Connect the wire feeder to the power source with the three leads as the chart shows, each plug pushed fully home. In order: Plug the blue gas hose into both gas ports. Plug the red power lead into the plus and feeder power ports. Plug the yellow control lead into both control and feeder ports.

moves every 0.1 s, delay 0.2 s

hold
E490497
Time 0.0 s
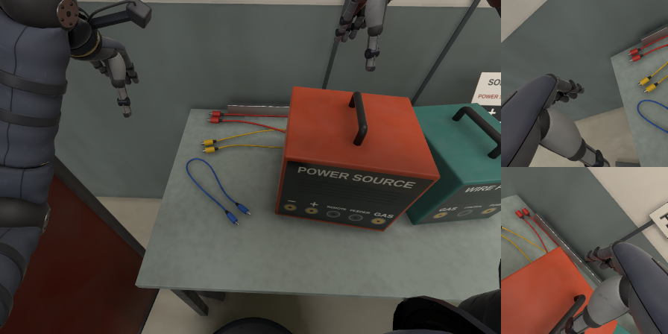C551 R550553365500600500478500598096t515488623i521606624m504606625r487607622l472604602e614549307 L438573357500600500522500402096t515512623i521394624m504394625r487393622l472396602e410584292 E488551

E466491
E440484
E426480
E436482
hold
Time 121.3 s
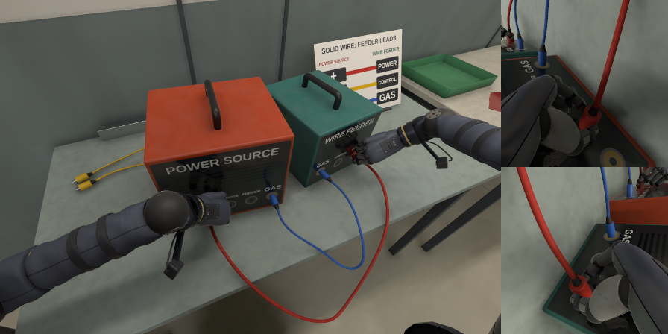C548 R598636379484578560411515456009t517530624i515564626m506545563r490543556l478542551e624568291 L480636333469577556405470489008t518468623i517434626m507455563r490457556l478459551e399601278 E492548

hold
Lt502473489
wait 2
R500500504t501522492i504474490 L498501504t501479492i503525490
R499499500t500508498i501491498 L501498500t500493498i500509498
R499493497500501500500t500499500i500501500 L506489496501498500500t500501500i499499500
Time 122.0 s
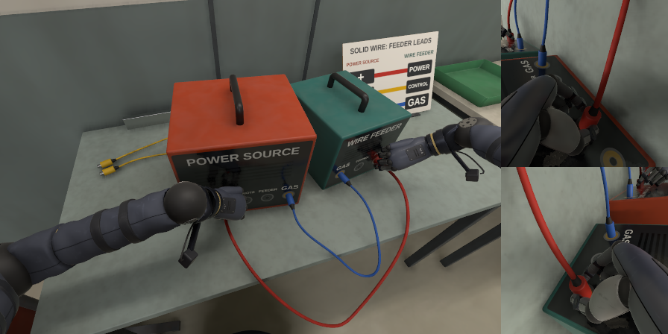C548 R603636375486578561410515460009t516530624i515564626m506545563r490543556l478542551e627568286 L484636334471577557405470492008t518468623i517434626m507455563r490457556l478459551e401601282 E494549

R499485493499500500500t500499500i500502500 L511477491501496500500t499502500i499498500
R498476488499499500500t500498500i500503500 L512469481502491499500t499503500i500497500
R498473483t500495500i500506500m500500501r500499501l500500501 L508470475502485500500t498507501i499495500m500501504r500502504l500500502
R497472481t499492500i500508500m500499505r500498503l501498503 L496480476502482501500t498507501m500502507l500501503
R495473480500500500500m500500506r500497504l501497504 L483491480501481502500t498505501i498498500m500502507r500502507l501502506
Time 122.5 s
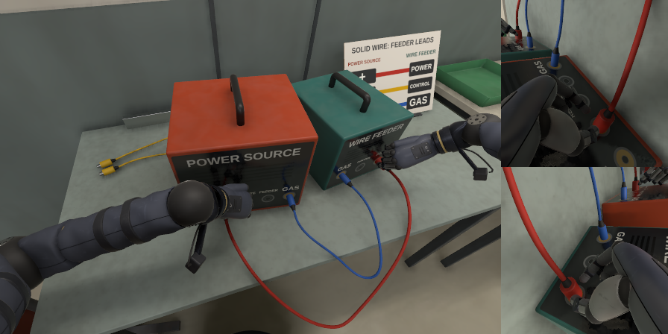C549 R603629370486579560410515459013t516527624i515567626m506545563r490543556l478542551e631563278 L488626328466576556406471482013t518471623i517431626m507455563r490457556l478459551e408602285 E494549

R494474479m500500506r500499506l500499504 L471500483501481503500m499500506r500500504
R493475478m500500506r500499504l500500503 L464503487501480503500t499501500m499499504r500500503l500500503e488502490
R494477476m500499505l500500503 L459506491501480503500m500500502r500500502l500500502
R494478475r500500502 L456509494501481504500i500501499m500500502r500500502
R493479474r500500502 L453510497501481504500r500500502
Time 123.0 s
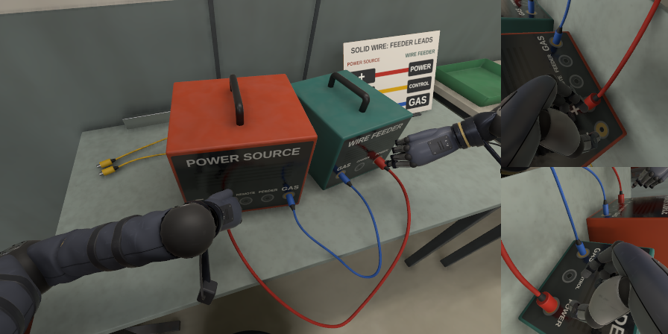C549 R600615359487579560410516460024t515520624i515574626m507544572r490540563l478540557e637557265 L475623318446573542419469450020t516477624i515428626m506457573r490459563l478460557e405604281 E494549

R493481474r500500502l501500501 L450510500502481503500m500499501l501500501
R494484479r500500502l501500501 L448510504503481503500r500501501
R495489485 L447510507502481503500l500500501
R497495492 L448509511502481502500
R500499498 L448508515503482502500e477485481
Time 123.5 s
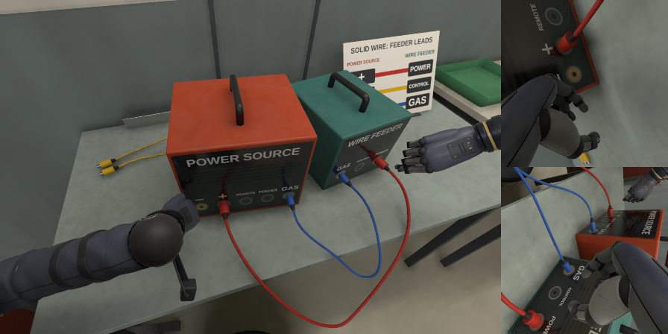C549 R597605347487578560410516460024t515520624i515574626m507543574r490540566l479539559e639553254 L448628317431568522444468424020t515477624i515429625m506456574r490460566l479461559e391602269 E494549

L448508517504482502500e480485484
L449506520504481502500e485488488
L451505524505481502500e490491493
L453503528505482501500
L456502531506482501500
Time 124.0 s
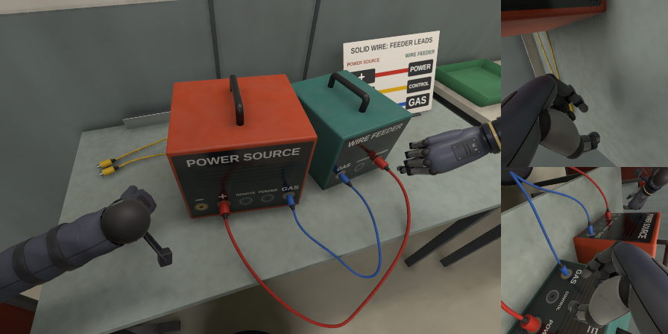C549 R597605345486579560410515459024t515520624i515574626m507543574r490540566l479540559e639553253 L419632325424565500475471408020t515477624i515429625m506456574r490460566l478461560e381595261 E494549

L459500533506482501500
L463499537507483500500
L466498540508483500500
L471498543508483500500
L476498546508483500500
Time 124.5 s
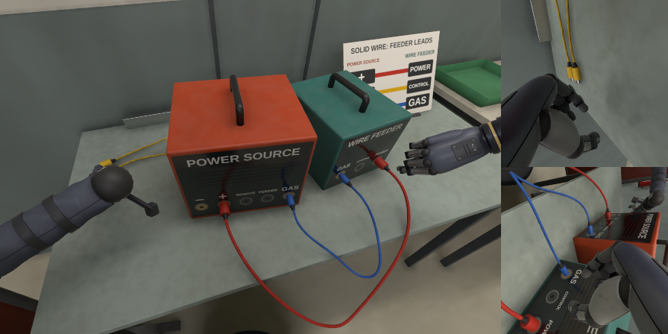C549 R597605345486579560410515459024t515520624i515574626m507543574r490540566l479540559e639553253 L396633342427566482508482402020t515477624i515429625m506456574r490460566l478461560e384595266 E494549

L481498548509483499500
L487500549509484499500
L493507546508485498500e536494539
L498512541508486498500
L502513531506489498500
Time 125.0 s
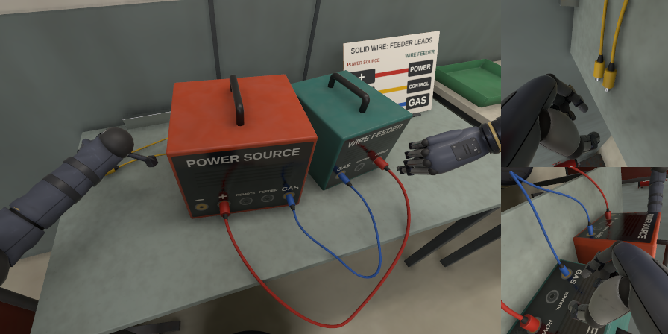C549 R597605345486579560410515459024t515520624i515574626m507543574r490540566l479540559e639553253 L385633366436571469539495408020t515477624i515429625m506456574r490460566l478461560e400594285 E494549

L504512520504493498500
L503507510
hold
hold
hold
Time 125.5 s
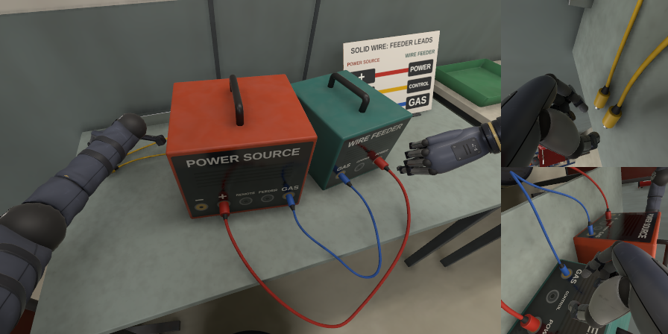C549 R597605345486579560410515459024t515520624i515574626m507543574r490540566l479540559e639553253 L385639377444575465553499415020t515477624i515429625m506456574r490460566l478461560e411592295 E494549

L500510500500498500500
L500519499500496501500
L500521499
L500516500
L500512500
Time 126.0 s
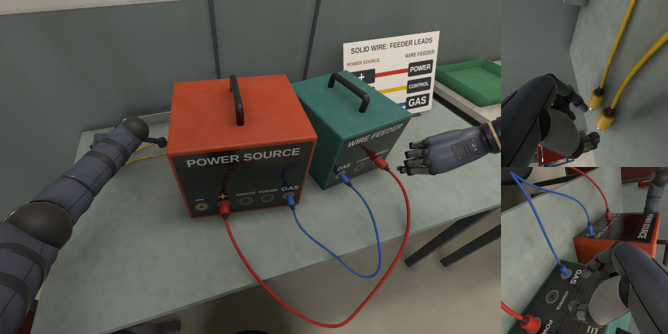C549 R597605345486579560410515459024t515520624i515574626m507543574r490540566l479540559e639553253 L386644377444574463555500417020t515477624i515429625m506456574r490460566l478461560e415593296 E494549

L500508500
L500505500
hold
L500500500
hold
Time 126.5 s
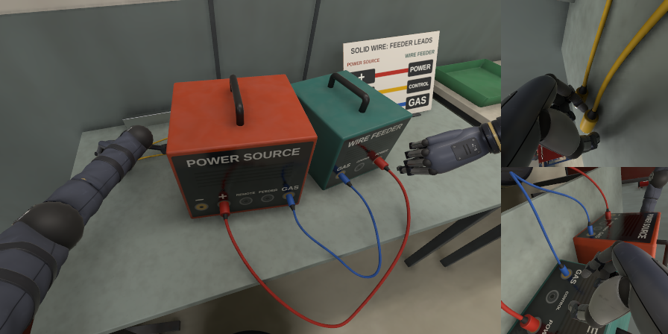C549 R597605345486579560410515459024t515520624i515574626m507543574r490540566l479540559e639553253 L386649377444574463555500417020t515477624i515429625m506456574r490460566l478461560e417594296 E494549

Lt500496500i500503500
Lt500495500
Li500504500
Lt500496500i500504500
Lt500496500
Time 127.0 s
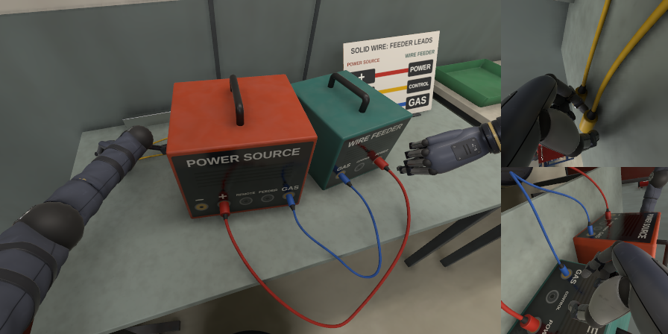C549 R597605345486579560410515459024t515520624i515574626m507543574r490540566l479540559e639553253 L386649377444574463555500417014t516473624i515432625m506456574r490460566l478461560e417594296 E494549

Li500504500
Lt500496500i500504500
Lt499500500i499500500
Lt500491498i501508498m500500499r500500499l501500499
Lt502483494i503517494m500500497r500500497l501500497
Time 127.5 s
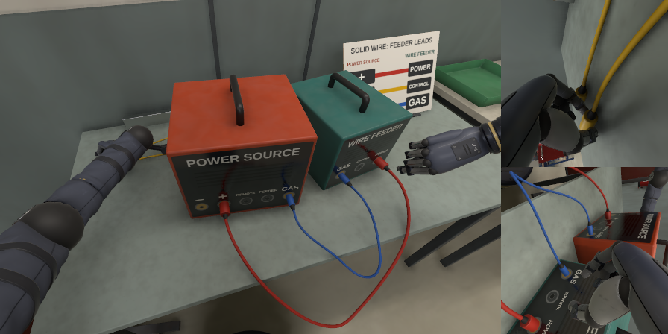C549 R597605345486579560410515459024t515520624i515574626m507543574r490540566l479540559e639553253 L386649377444574463555500417009t515470625i515435626m506456574r490460566l478461560e417594296 E494549

L500497500t503477491i504522491
L500483500m500500497r500500497l501500497
L500467500t502477492i503522492m500500497r500500497
L499459500m500500497l500500498
L500462499m500500497r500500497l500500498
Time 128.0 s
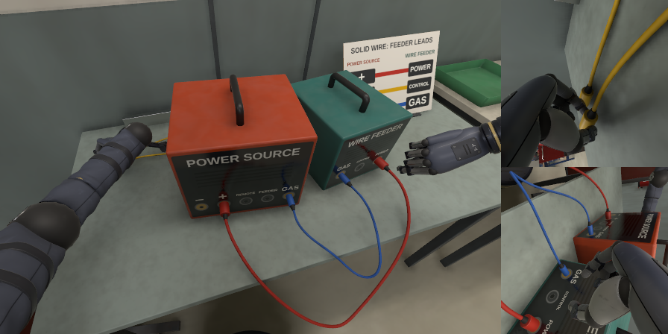C549 R597605345486579560410515459024t515520624i515574626m507543574r490540566l479540559e639553253 L386642377444574464555501416006t516468624i516437625m507456570r490460562l479461556e414593295 E494549

L500476499
Li504523491m500500497r500499497l500499498
hold
Lm500500497l500499498
hold
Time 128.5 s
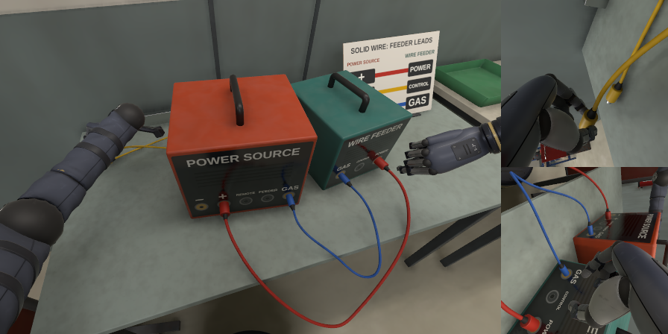C549 R597605345486579560410515459024t515520624i515574626m507543574r490540566l479540559e639553253 L386631377444575463555500417006t516467624i515437625m507456566r490459558l479460553e410590295 E494549

Lm500499498r499499499l500499499
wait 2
L495486502498504503500r500499499
L491471504497507506500
L490462505496508508500e488485501
L492461506496509510500e489484502
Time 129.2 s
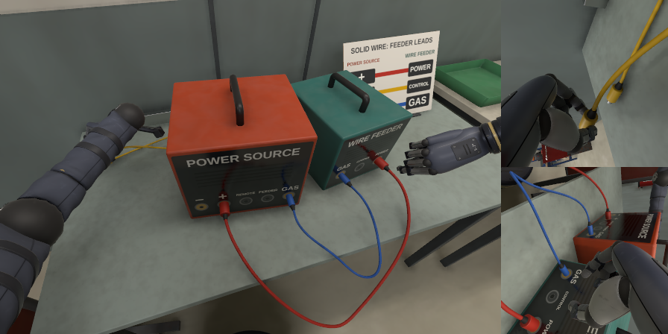C549 R597605345486579560410515459024t515520624i515574626m507543574r490540566l479540559e639553253 L384627378441572464552500415006t516467624i515437625m507455563r490458556l478459551e408588295 E494549

L493459507496509511500e490484502
L495457507496508512500e493484502
L495454507496508513500e493483502
L496453507496508514500
L496452506496508515500
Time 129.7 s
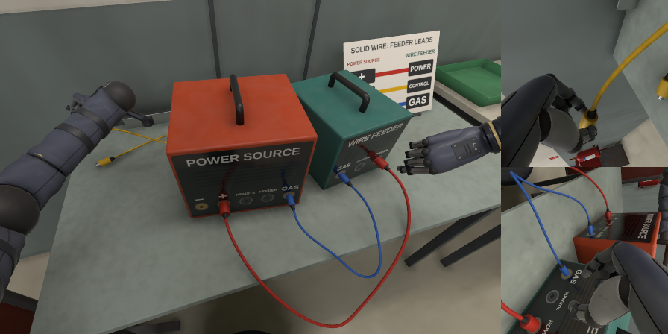C549 R597605345486579560410515459024t515520624i515574626m507543574r490540566l479540559e639553253 L380604382423556470538503407006t516467624i515437625m507455563r490458556l478459551e404579297 E494549

L496451506496508515500
L498450505496508516500
L499450504497508516500
L499449504498508516500
L499448503498508516500e489478497
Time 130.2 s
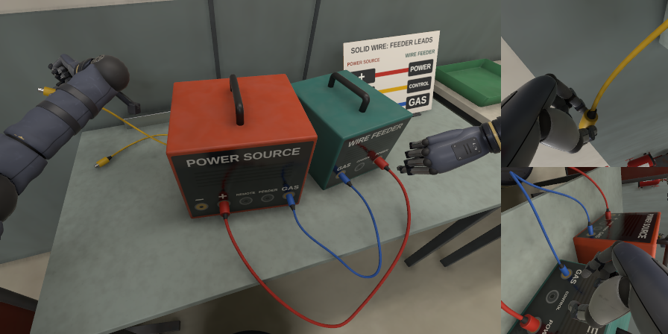C549 R597605345486579560410515459024t515520624i515574626m507543574r490540566l479540559e639553253 L377577385407529480522504403006t516467624i515437625m507455563r490458556l478459551e400570297 E494549

L499448502498507516500
R499500499 L498448501498507517500
R494502495497502502500 L499447501499507516500
R489504490494503504500 L499446500499508515500
R483506488491504506500 L499446499500508515500
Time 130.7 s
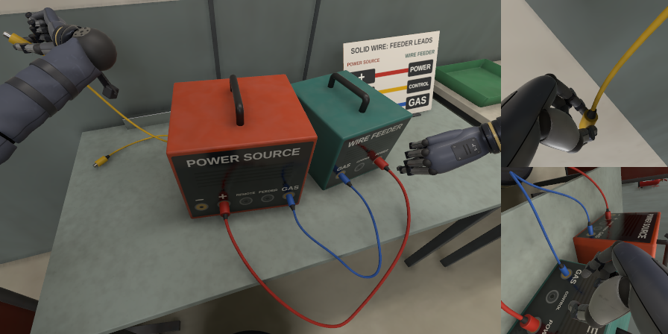C549 R596605345486579560410515460024t515520624i515574626m507543574r490540566l479540559e639553253 L377548387400499493507504400006t516467624i515437625m507455563r490458556l478459551e395560295 E494549

R479506488490506508500 L498446498500507515500
R477506489489507509500 L497446497500506514500e490479491
R477506489489506509500 L497446497500507513500e490478491
R477506489489506509500 L498446496501507512500e490479489
R476505489490507509500 L498446494501507511500
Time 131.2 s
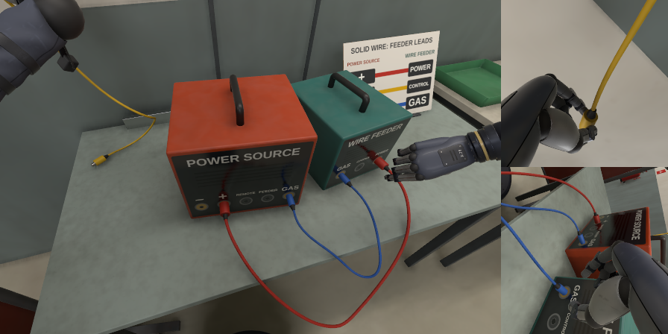C549 R587608339482586548406498467024t515520624i515574626m507543574r490540566l479540559e639553253 L376521387403475505494504400006t516467624i515437625m507455563r490458556l478459551e390552292 E494549

R476505489490507509500 L497447493501506510500
R475506489490507509500 L498448493501506509500
R475505490490507509500 L499449493501506509500
R475505490489507509500 L500450492501506508500
R474505490489508509500 L501452490500505507500
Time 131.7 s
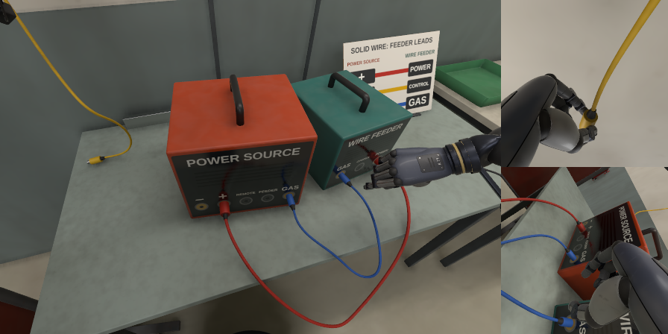C549 R572612332471590532405476483024t515520624i515574626m507543574r490540566l479540559e639554254 L375488384412455516481502402006t516467624i515437625m507455563r490458556l478459551e386540286 E494549

R474505491490508508500 L502454489500505507500e498480491
R473504491490507508500 L504457489501506506500e498480490
R472504491490507509500 L505460488501505505500
R471505492490508509500 L506463487501505504500
R470505492490508508500 L509464485501505503500
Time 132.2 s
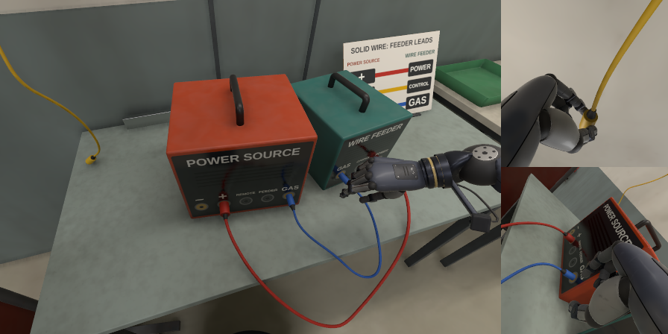C549 R558614327461590519409460503024t515520624i515574626m507543574r490540566l479540559e639556257 L377464380420444524471501404006t516467624i515437625m507455563r490458556l478459551e386530282 E494549

R468504492490508508500 L512467482500505503500
R467504493490508508500 L514469480500505503500
R466504494489508508500 L516472477500504502500t501478492r500499499
R465504495489508508500e494508520 L518475475500504501500
R463505496490508508500 L522478472500504501500
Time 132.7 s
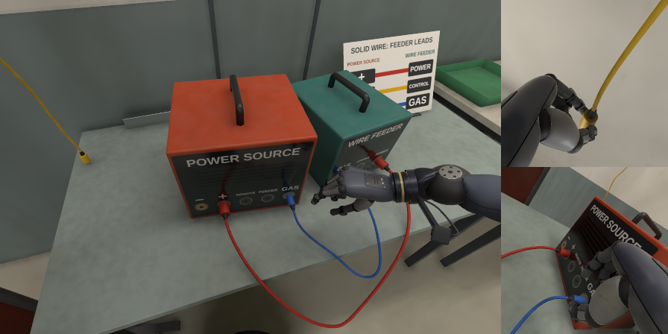C549 R540617322449586509418449525024t515520624i515574626m507543574r490540566l479540559e637560264 L383445371426440530463499407006t516467624i515437625m507455563r490458556l478459551e386522278 E494549

R461504497490508507500 L524480468500504500500
R460505496489508507500 L527482464499504499500
R459504497489508507500 L529484460499504499500e498486486
R458504498490508507500 L531487457499504499500e498486485
R457504498490509506500 L532490455499503499500
